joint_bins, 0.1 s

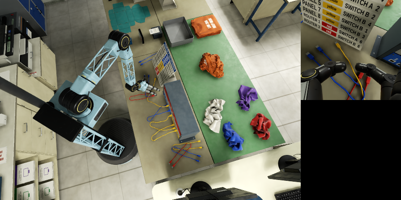R joints 2 81 -11 118 9 -60 103, 625 -194 104, 64 -32 -70, -36 -93 9, 20, tips 0 -23 158, 30 125 157, 0 21 160, -30 122 160. Torso joints 863. Camera -26 -639 1659, 30 22 -93, 48 -88 -5

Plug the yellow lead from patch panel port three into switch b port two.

126 126 129 127 128 138 125 33 128 128 128 128 128 128 128 128 128 128 128 128 128
